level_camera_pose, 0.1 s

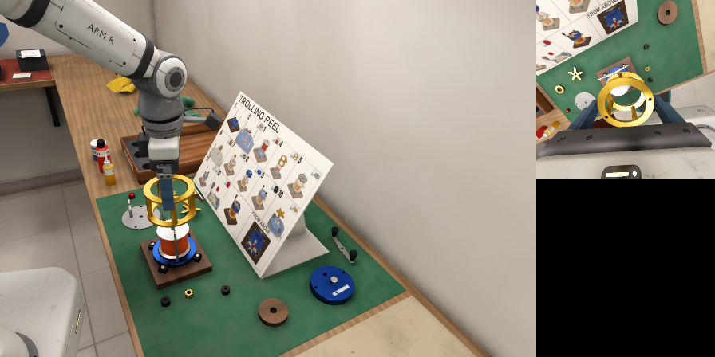R -160 429 593, 0 100 0, 17 -1 -99, 95. Base. Camera 1450, 4 55 83, 100 -7 0
R460607398500600500517499401095 B500500500

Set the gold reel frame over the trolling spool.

R458612403500600500517500401085
